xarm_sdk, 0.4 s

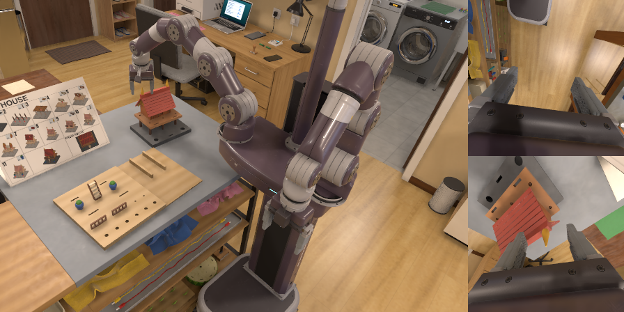R 66 -728 218, -11 -17 -98, 84 -54 0, 70. L 301 203 298, 1 0 -100, 0 100 0, 94. Base. Camera 867 450 1013, -62 -48 -63, -68 73 11
right.set_servo_cartesian([66.0, -727.7, 217.5, -180.0, 11.9, 57.4])
right.set_gripper_position(634)
left.set_servo_cartesian([301.4, 203.1, 298.1, -179.8, 0.3, 179.9])
left.set_gripper_position(850)
base.move(0.0, 0.0, 0.0)

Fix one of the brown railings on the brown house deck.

right.set_servo_cartesian([67.9, -725.4, 253.7, -180.0, 11.9, 57.4])
left.set_servo_cartesian([301.3, 203.1, 298.1, -179.8, 0.3, 179.9])
base.move(0.1, 0.0, 0.0)
